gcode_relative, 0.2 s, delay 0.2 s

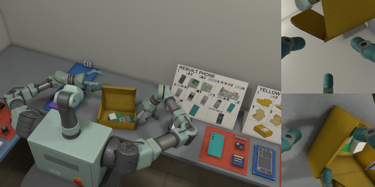R 526 -114 874, -14 48 -87, -23 84 49, 87, tips 0 -52 146, 45 23 146, -45 25 147. L 565 149 1010, 28 -96 0, -6 -1 -100, 78, tips 0 47 147, 41 -23 146, -41 -23 146. Base. Camera -528 -425 2151, 68 20 -71, 34 -94 6

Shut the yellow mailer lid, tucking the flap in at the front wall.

T1 G91 G1 X0.1 Y-0.5 Z-0.1 A0.0 B0.0 C0.0 S86.7
T1 M100 (index) 0.0 1.2 -0.4
T2 G91 G1 X-9.5 Y-7.3 Z-2.4 A2.3 B-3.5 C-2.1 S69.5
T2 M100 (thumb) 0.0 -1.0 0.0
T2 M100 (index) -1.2 1.1 0.0
T2 M100 (middle) 0.3 0.1 0.0
